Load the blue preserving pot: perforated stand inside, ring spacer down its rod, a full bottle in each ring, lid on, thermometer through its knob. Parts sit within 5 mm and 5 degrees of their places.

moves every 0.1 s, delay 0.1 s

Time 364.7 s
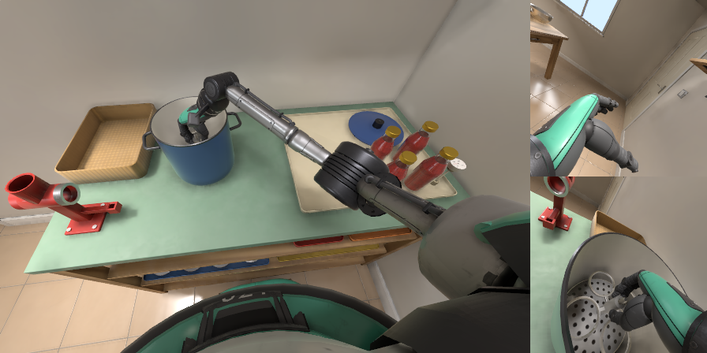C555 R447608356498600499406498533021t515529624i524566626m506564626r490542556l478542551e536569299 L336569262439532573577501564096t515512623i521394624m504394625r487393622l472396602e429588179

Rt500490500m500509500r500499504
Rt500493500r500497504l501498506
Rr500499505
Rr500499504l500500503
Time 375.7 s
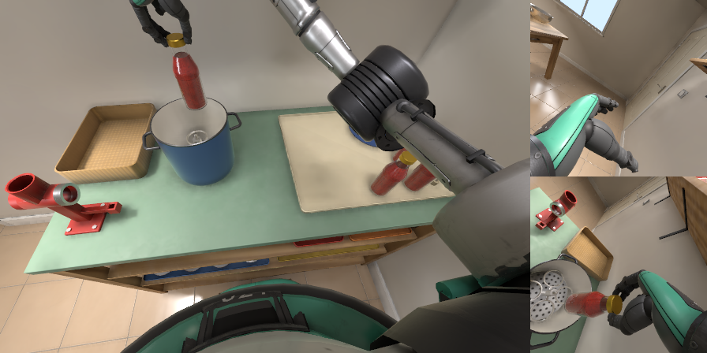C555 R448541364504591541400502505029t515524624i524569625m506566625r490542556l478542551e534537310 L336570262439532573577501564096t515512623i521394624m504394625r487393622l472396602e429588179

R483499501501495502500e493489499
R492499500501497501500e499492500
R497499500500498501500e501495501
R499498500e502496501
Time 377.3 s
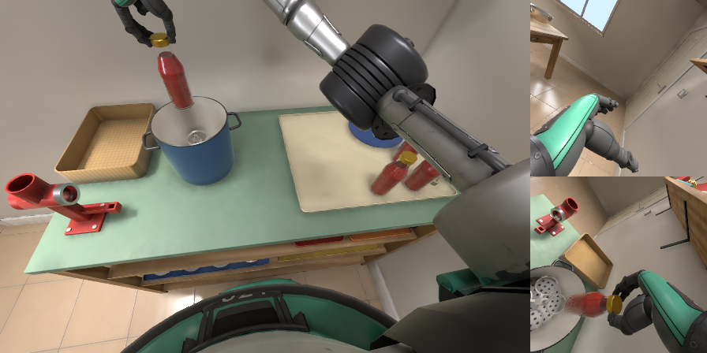C555 R443541365500591542400500500029t515524624i524569625m506566625r490542556l478542551e532533310 L336569262439532573577501564096t515512623i521394624m504394625r487393622l472396602e429588179

hold
R500501500t500526492m500488495r500501499
R499505502
R498514504499500499500e499500500
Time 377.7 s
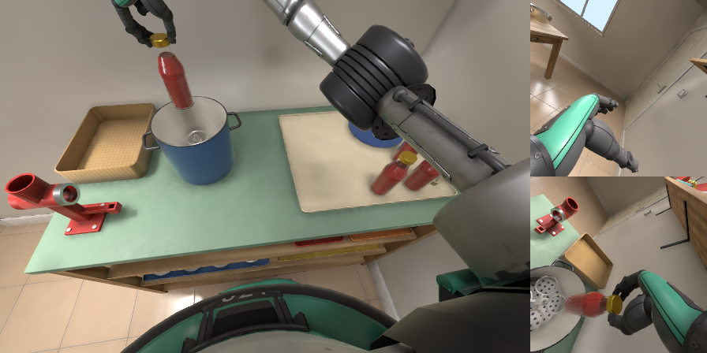C555 R443542365500591542400500500029t514524624i524569625m506566625r490543556l478542551e532533310 L336569262439532573577501564096t515512623i521394624m504394625r487393622l472396602e429588179

R498522507498500499500e501501500
R498532509e501507500
R498540509498500500500e500514499
R498545506498500500500
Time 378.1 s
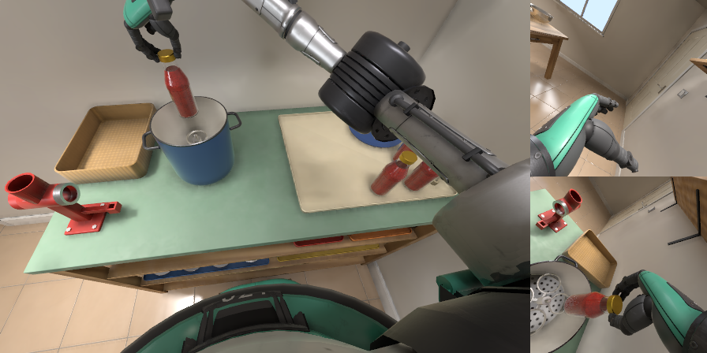C555 R442555368501592539400501500029t514524624i524569625m506567625r490543556l478542551e532536309 L336569262439532573577501564096t515512623i521394624m504394625r487393622l472396602e429588179

R499545503
R499540500
R500535499
R501530499
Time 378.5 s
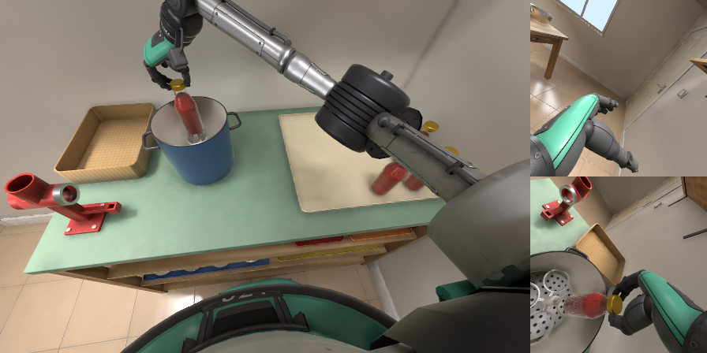C555 R441572369501592538400501500029t514524624i524569625m506567625r490543556l478542551e533545308 L336569262439532573577501564096t515512623i521394624m504394625r487393622l472396602e429588178

R501527499
R501526499t503526492
R501526499
R501522499
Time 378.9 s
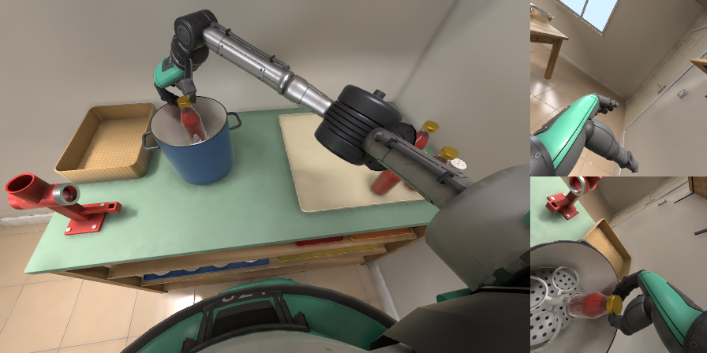C555 R442584369501592538400501500029t514524624i524569625m506566625r490543556l478542551e534550307 L336569262439532573577501564096t515512623i521394624m504394625r487393622l472396602e429588178

R501516499
R501509499
R501504499
hold
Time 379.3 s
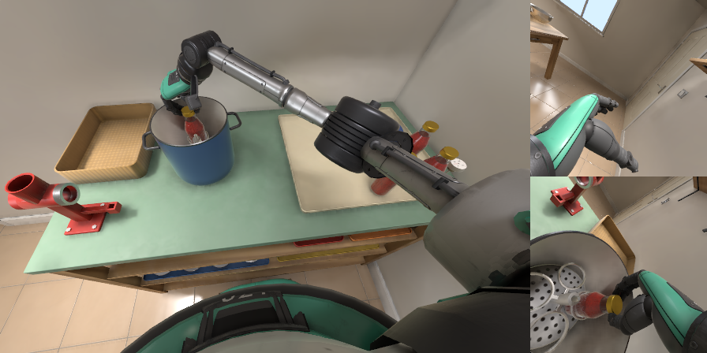C555 R442589369501592538400501500029t515524624i524569625m506566625r490543556l478542551e534553306 L336569262439532573577501564096t515512623i521394624m504394625r487393622l472396602e429588178

hold
R500500499t501513497i499493498m500494498
Rt501500500i500499500m500499500
Rt500499500i500501500m500501500
Rt500499500i500502500m500502500
R500500500t500499500i500503500m500503500
Rt500498500i500503500m500503500
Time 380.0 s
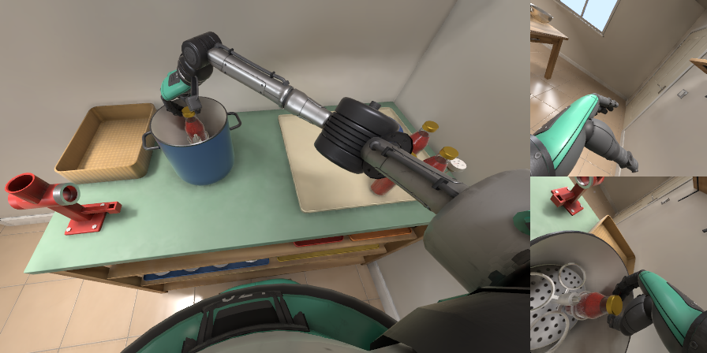C555 R442589369501592538400501500034t514521624i524570626m506568626r490543556l478542551e534553306 L336569262439532573577501564096t515512623i521394624m504394625r487393622l472396602e429588179

Rt500495500i500505500m500507500r500499504l501498502
Rl501498503
Rt501499500i499502500r500498507l501498506
hold
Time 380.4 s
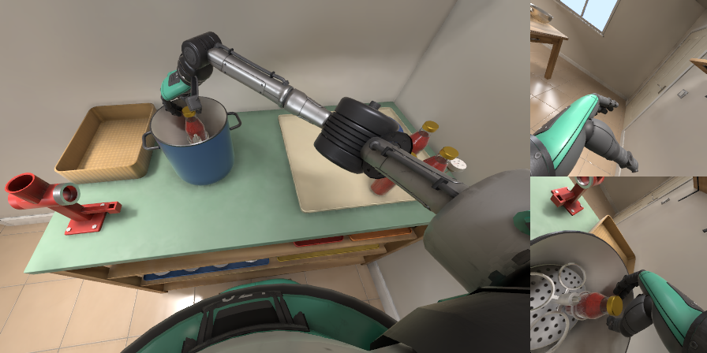C555 R442589369501592538400501500044t514516624i524575626m506575626r490542559l479540553e534553306 L336569262439532573577501564096t515512623i521394624m504394625r487393622l472396602e429588179

Rr500500503l500499503
Rt500501500r500500502l500500502
Rr500500502l500500502
hold
Rr500500502
hold
